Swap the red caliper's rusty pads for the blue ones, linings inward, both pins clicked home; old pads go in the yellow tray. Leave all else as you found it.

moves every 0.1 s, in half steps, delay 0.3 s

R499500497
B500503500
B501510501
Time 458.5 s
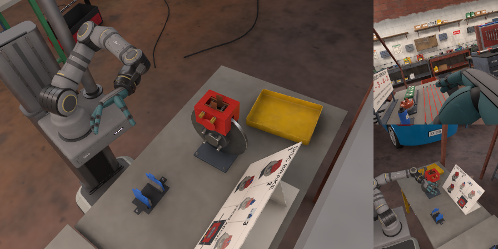C551 R437652370523540411409478466081t513490603i518589604m503590605e398653479

B502520503
B504530504
B505540505
B505548506
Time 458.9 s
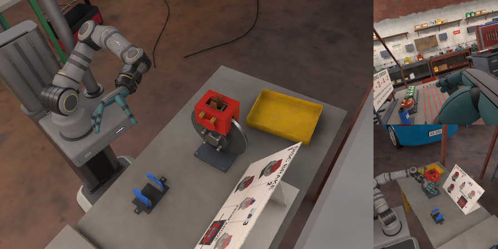C551 R440652373524540412409478466081t513490603i518589604m503590605e401653482

B506555507
B507561508
B507565508
B507568509
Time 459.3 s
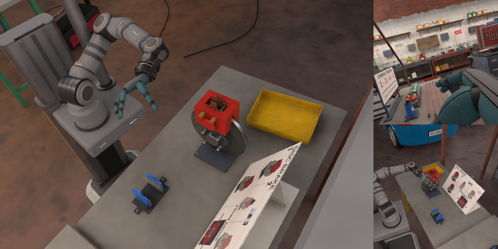C551 R459652389525540412409478464081t513490603i518589604m503590605e415653495

B507570509
B507569509
B507567508
B507564508
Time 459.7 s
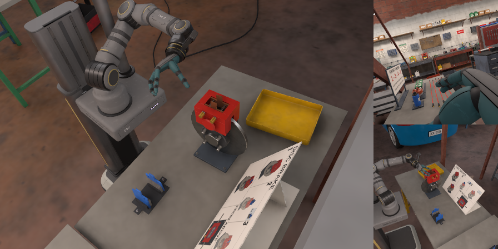C551 R480652408527540413410478462081t513490603i518589604m503590605e436653515

B506559507
B506552507
B505544506
B504536505
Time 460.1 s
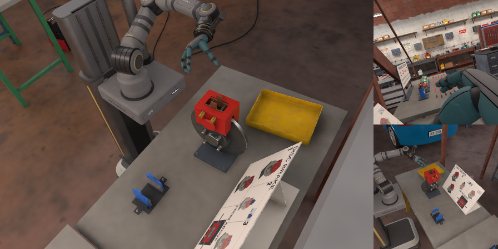C551 R503652428529540413411478460081t513490603i518589604m503590605e455653534

B503527503
B502516502
B501506501
hold
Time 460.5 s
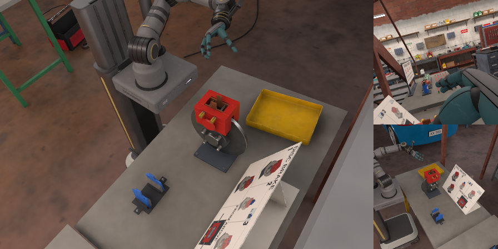C551 R515652441531540414412478458081t513490603i518589604m503590605e467653545

hold
hold
hold
hold
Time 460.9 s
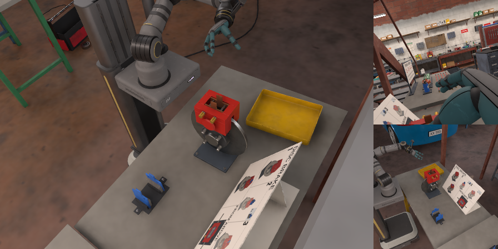C551 R516652441531540414412478458081t513490603i518589604m503590605e468653546

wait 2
R500502496504500502500
R500504491511498505500
R501506487519496506500
R502508481529494509500e495460476
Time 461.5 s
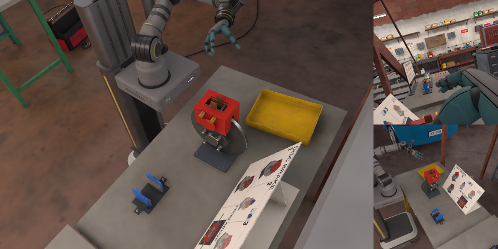C551 R516652442531541414412478458081t513490603i518589604m503590605e468653546

R503512479536490512500e494452469
R503514475544486515500e492442459
R502516470552482517500e486432448
R501516468558476517500e482424433
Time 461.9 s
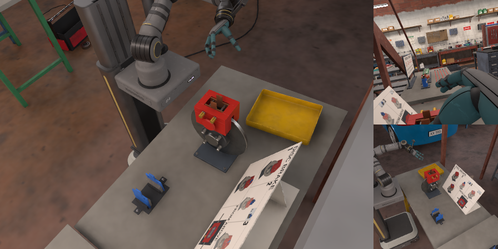C551 R517654440531555423415480451081t513490603i518589604m503590605e467647543

R502514466565470516500e476418421
R499512464568462515500e469416409
R496510461571454512500e463418398
R493506457571446508500e455424385
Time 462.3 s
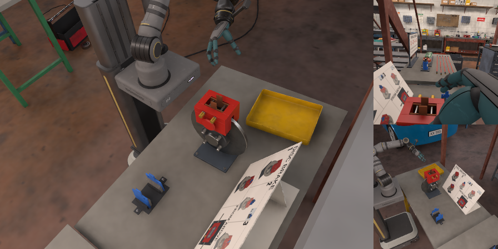C551 R517657436532576444422487438081t513490603i518589604m503590605e465636534

R488502453570438501500e447432375
R481498450569430494500e437442366
R475496445564424485500e430454359
R466496439556420477500
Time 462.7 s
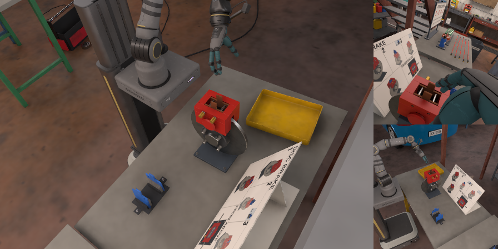C551 R517659432536592487442511419081t513490603i518589604m503590605e459623516

R458496433549420469500
R449498429541420462500
R442502424532422453500
R433508419525426445500
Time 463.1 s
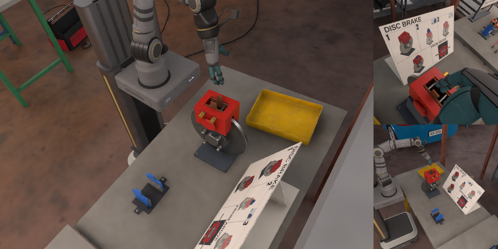C551 R513658425540586533481543412081t513490603i518589604m503590605e448617494

R427516419516432439500
R424524420507440435500e416560385
R423532423501448435500e423568399
R424538426494456436500e430572411
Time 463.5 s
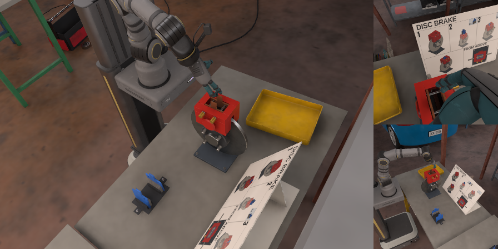C551 R503658413540567563530556422081t513490603i518589604m503590605e434621471

R427544432490464439500e434576422
R431548438487470441500e440578433
R438550448485478445500e448574446
R445548456486484452500e454570455
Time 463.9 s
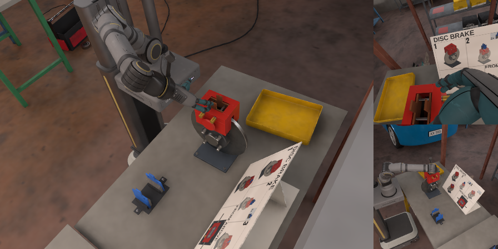C551 R490664401543551574569535436081t513490603i518589604m503590605e423632456

R453546463488488459500e463562466
R462540472489492466500e470552473
R470532478489496475500
R480522486492498483500
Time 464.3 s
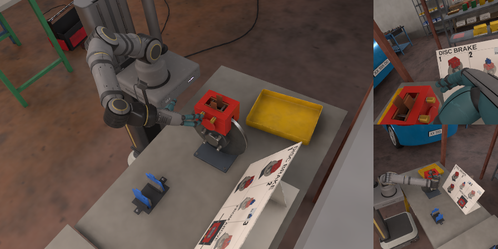C551 R482671394548545575580513441081t513490603i518589604m503590605e415644448

hold
R497506497498500495500
R501502498
hold
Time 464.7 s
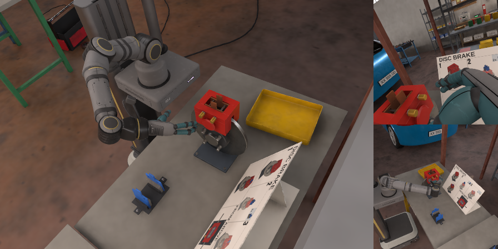C551 R478675391552543574582501443081t513490603i518589604m503590605e412649446

hold
R505504502t500503501i500497501m500497500
R511508505t500509501i500491501m500491500
R516512509t500512501i500489501m500488500
R517514510t500512500i500488500m500488500
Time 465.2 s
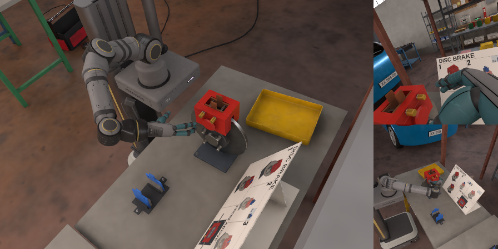C551 R478675391552542574582500443081t513490603i518589604m503590605e412649445

R517516510t500511500i500489500m500488500
R518516508t500511500i500489500m500488500
R518516508t500513500i500489500m500488500
R518516508t500512500i500489500m500488500
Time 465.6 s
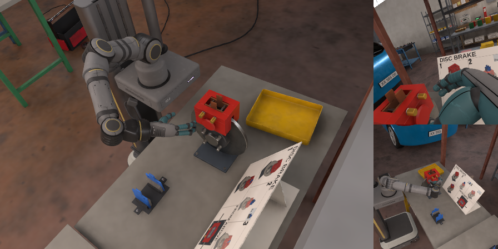C551 R480677392552542574582500443062t513502605i518576605m503577605e412649446

R517516510t500511500i500489500m500489500
R517516510t500505500i500494500m500495500
R517516510t500503500i500496500m500496500
R518514508t500502499i500497499
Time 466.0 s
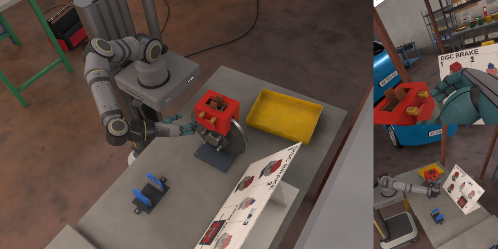C551 R483680394552542574582500443034t513516605i518563606m504562605e411649446

R518514508t501511497i500491498m500495499
R519514511t500502500i500498500m500499500
R519514511t501509498i500494499m500497499
R518514513t499496501i500504501m500502500
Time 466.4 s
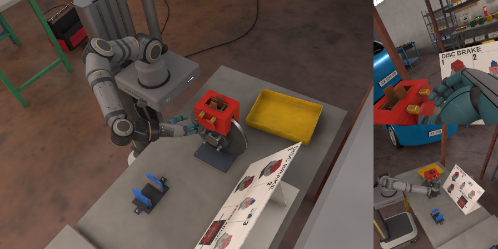C551 R486682395552542574582500443024t513521604i518556605m504557605e411649446

R518510515
R517508516e503488508
R516506518
R518506519i500501500
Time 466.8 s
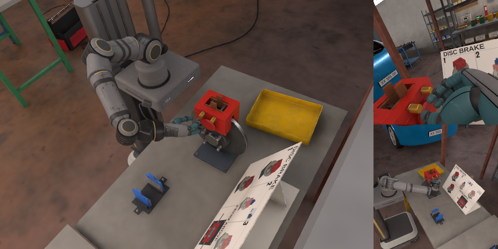C551 R489684397552542574582500443016t513526603i518553605m504555605e411649446

R517504521
R515502520t500503500i500497500m500498500
R512500517t500504500i500495500m500496500
R509500513t500504500i500495500m500496500
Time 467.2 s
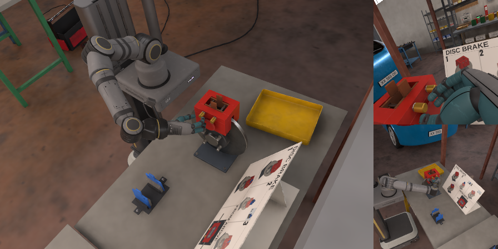C551 R491686401552542574582500443022t512522604i518556605m504557605e411647447

Rt500504500i500495500m500495500
Rt500503500i500499500m500495500
Rt500503500
Rt500503500m500495500
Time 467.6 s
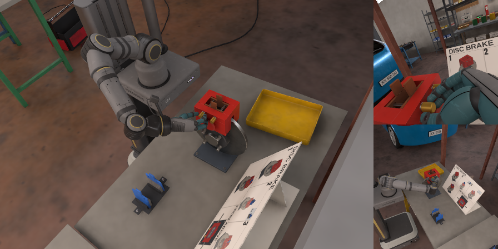C551 R493686403552542574582500443015t513526604i518552606m504553605e411646448

Rt500504500m500495500
Rt500499500i500498500m500499500
Rt501512496i499490497m500497498
Rt503525488i499481492m500493495
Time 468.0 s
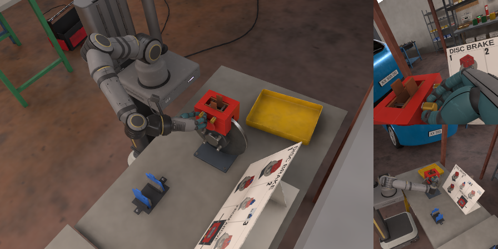C551 R493686403552542574582500443010t513528604i518552606m503549605e411646448

hold
Rt503524489m501492496
Rm501493497
Rt503525489i498482492m501492497
hold
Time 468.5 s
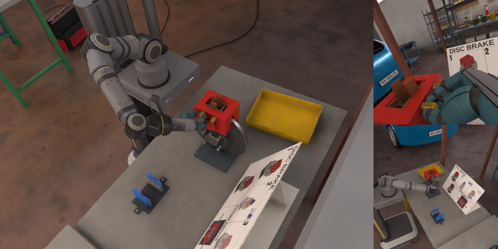C551 R493686403552542574582500442006t513531604i519550605m504547604e411646448

R501498498t503523489m500493496
R498500495
R495500491
R491500487t503526487i502480491
R487500481t504529485i502478490m501492496
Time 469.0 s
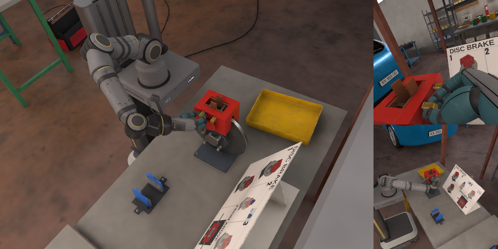C551 R493686403552542574582500443006t513530604i514550605m503546605e411646448

R480500471t504532482i501476488m501491495
R475498462
R468498455t503533481i496474487m502491495
R466500449m502491496
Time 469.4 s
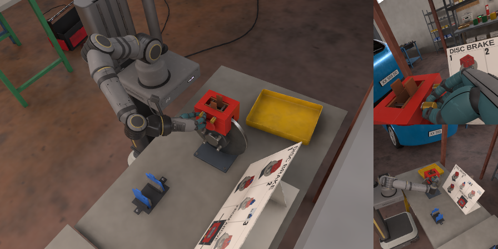C551 R493686402552542574582500443004t514531604i520550605m503545604e411647447

R463500446
R462500448
R464500449
R468500455t500519492i498485494m501495497
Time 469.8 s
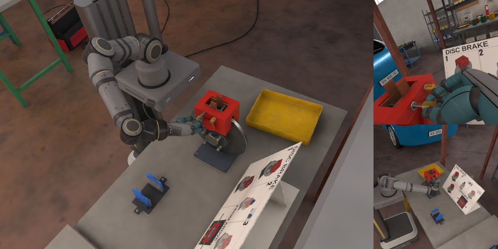C551 R489686397552542575582500443004t514532604i519551606m503545605e412651445

R476498465t500502500i500498500m500499500
R489500482t500499500i500501500m500501500
R493498490t500499500i499502500m500502500
R496500494t500499499i499502499m500503499
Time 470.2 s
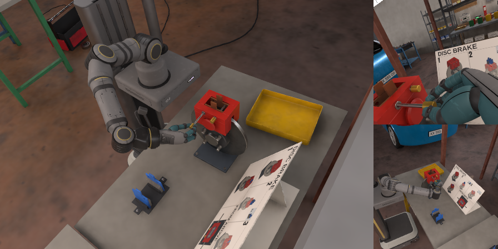C551 R483686389552542574582500442004t514531604i520551606m503545605e413654442

Rt500498499i500502499
R499500497t500492500i500507499m500511500
Rt499493500i499506499m500512500
Rt499495501i499502500m500508501
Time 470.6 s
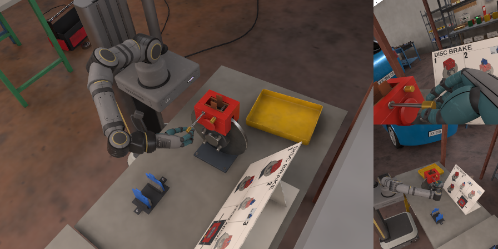C551 R482686388552542574582500443009t514529604i519554606m503547605e414656441

Ri499499500m500502500
hold
R501492498m501499500
R500480496500502500500i499499500
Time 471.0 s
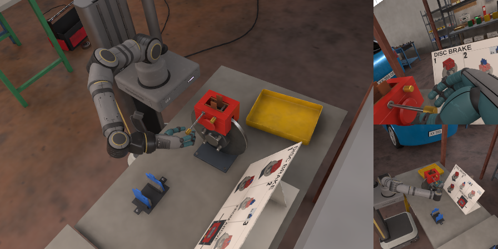C551 R482686387552542574582500443024t513522604i519559605m503558605e414656441

R504468495
R513466495
R528474495
R547486497e527490494
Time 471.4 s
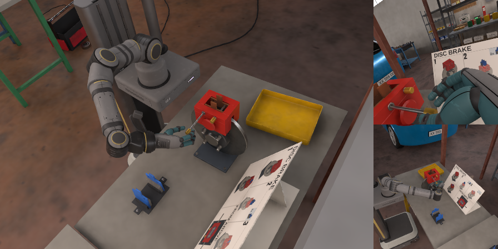C551 R482683387553542574581500442023t513522605i518557605m504557605e414655441

R559496500e528492491
R564504505
R560512512
R552522521
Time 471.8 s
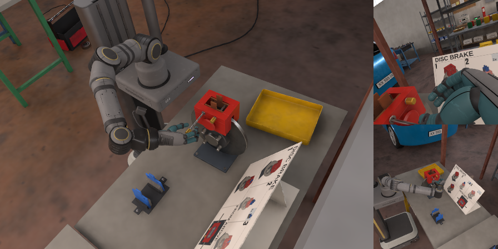C551 R488680387553542574581500442022t513522605i517557605m504557605e418654440

R544526529
R538524537
R533518539
R527512537
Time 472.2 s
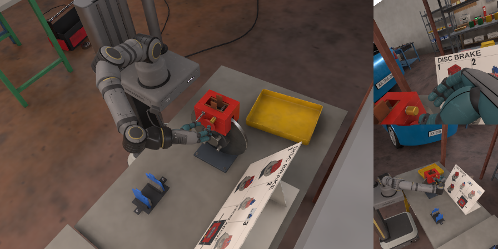C551 R497684390553542574581500442022t513522605i517557605m504557605e419653440

R521506527t500506500i500495500m500496500
R515502520
R510500511i500495500m500496500
Rt499505500i500495500m500495500
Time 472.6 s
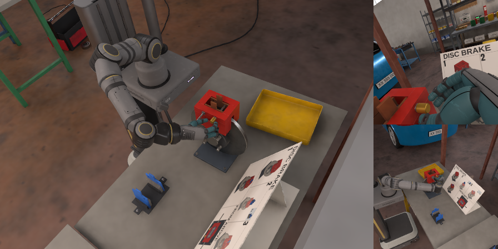C551 R501686395553542574581500442021t513523605i517556605m504556605e418651442

Rt499505500i500495500
R502500501t500500499i501500500m500495500
Rt500500499i500501499m500495500
Rm500497500
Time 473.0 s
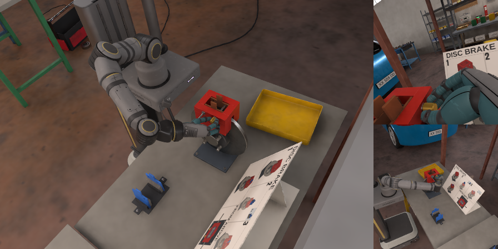C551 R502686396553542574581500442010t512528605i517551606m504551605e417650442

Rt501516495i499490497m500498498
Rt503527489i499482494m500495496
Rt503527489m500494496
Rt503526488i499481492m500492496
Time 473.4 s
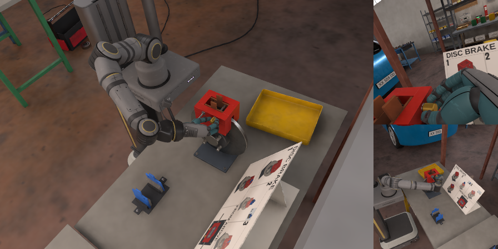C551 R502686397553542574581500442008t513529604i517550605m504548605e417650442

hold
Rt503529486i498479491m500491496
Rt504531484i498478489
Rt504534481i497477488m501491495
R499500497t505535480i497476488m501491495
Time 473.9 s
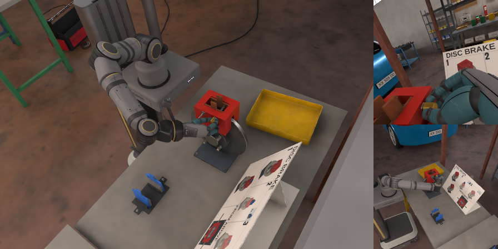C551 R502686396553542574581500442006t513530604i519549605m503547604e417650442

R496500494t504530484i498479490m501492496
R493500490t503525488i498482492m501494497
R491500487t504528486i498480490m501493496
R486500478t504531483i497478488m501491495
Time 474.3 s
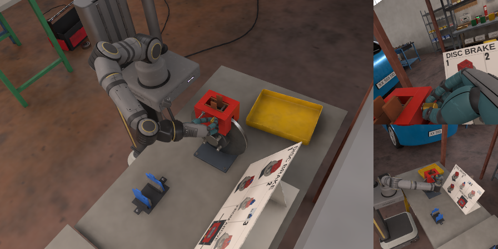C551 R502686396553542574581500442005t512531604i518549605m503547605e417650442

R478500470t505534480i494477487m501490494
R471500458
R465502451i497476487
R462502448
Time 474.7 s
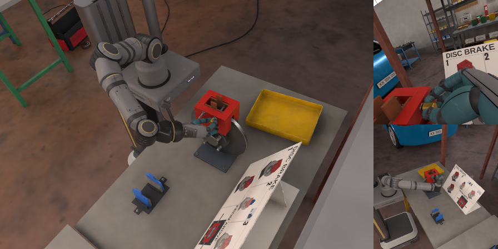C551 R501686395553542574582500442005t513531604i519548605m503547605e418652441

R460500447
R461500450
R464500453t503530484i497479489m500492495
R470500460t501513495i498491496m500496498
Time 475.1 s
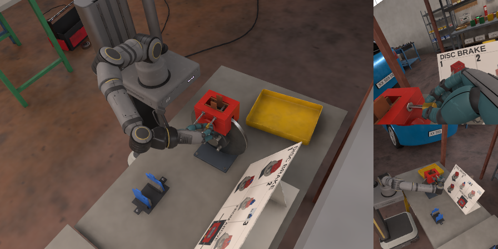C551 R497686389553542574582500442005t513531604i519548605m504547605e419655439

R483500475t501500500i500501500m500501500
R491500487t501499500
R495500491t501498500i500501500m501502500
R496500494t500498500i500501500m500502500
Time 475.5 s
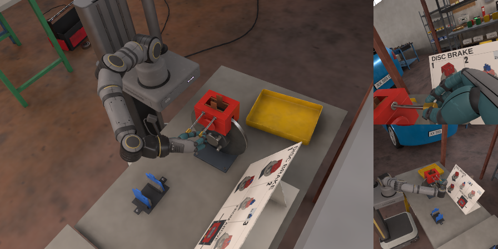C551 R492686382553542574581500442007t513530604i519550605m503548605e421660436

Rt500496500i500504500m500504500
Rt500493500i500508500m500508500
Rt500494500i499506500m500507500
Rt500497500i499503500m500504500
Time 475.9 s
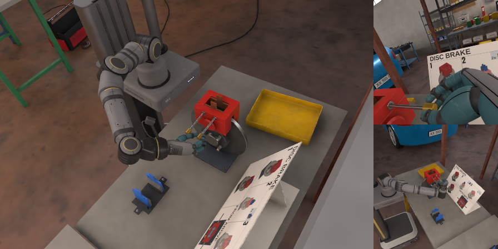C551 R491686381553542574581500442012t513527605i519552605m504551605e422661435

Ri499500500
R500498500t500503500i499498500m500499500
R500484500m499500500
R501466498t500508498i499495499m500498500
R500450500501504503500t499502500i500497500m500497500e508470510
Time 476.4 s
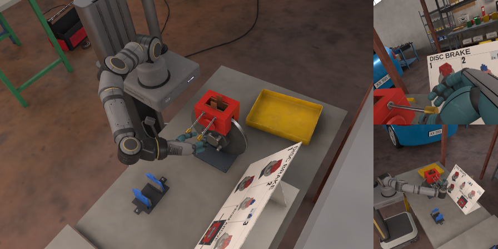C551 R491686381553542574581500442022t513522605i518557605m504557605e422661435

R501440503500508504500t500505499i500496499m500499500e503458519
R503448508499514508500t500498500i501500500m500499500
R506462516499522513500t500501500i500498500m500499500
R508476521497530516500t501507498i500495499m500497499
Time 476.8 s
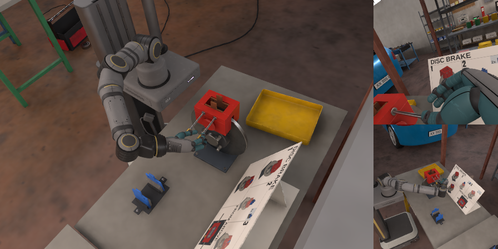C551 R491680381553543573580501441015t513527604i518553605m504555605e423657437

R510484526498538519500t500499500i500501500m500500501
R510488531497542521500t500497501m500499501
R512488532496546523500m500500501
R513488534496546524500
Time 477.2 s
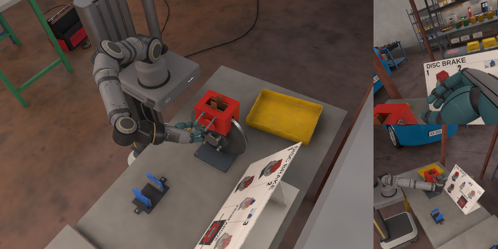C551 R493674384561549562569506428010t513530603i518551605m504554605e419646445

R513490534496546524500
R513490534497546525500
R514490533498546523500
R514490533498546523500
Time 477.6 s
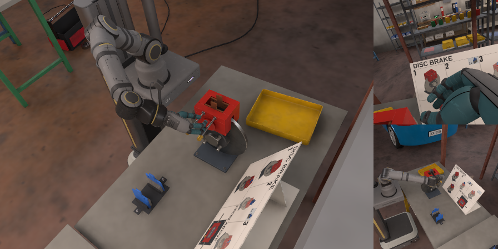C551 R495672389568558545547512413015t513526605i518553605m504554606e419631459

R514490533498546523500
R516490533497546525500
R516492532497546525500e657476619
R517494530496546524500e665498616
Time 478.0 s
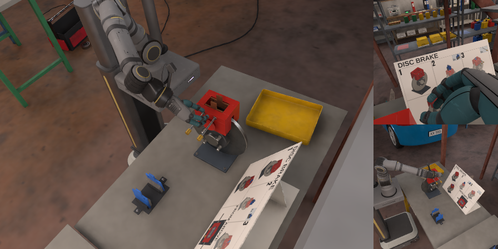C551 R496671393569566529525515404016t513526605i518553605m504554606e429621476

R517492530496546524500e652520610
R516488532496546523500
R516486532496546523500
R516486532496546523500
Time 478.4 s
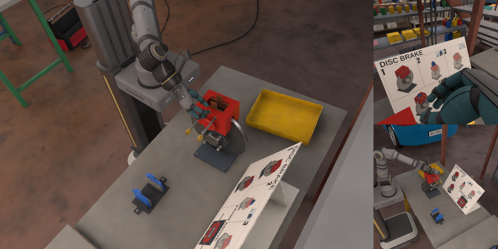C551 R499670398564576508495514401016t513526605i518553605m504554606e453618495

R518488532496546524500
R518488532496546524500
R519488531496546524500
R516490527496544523500
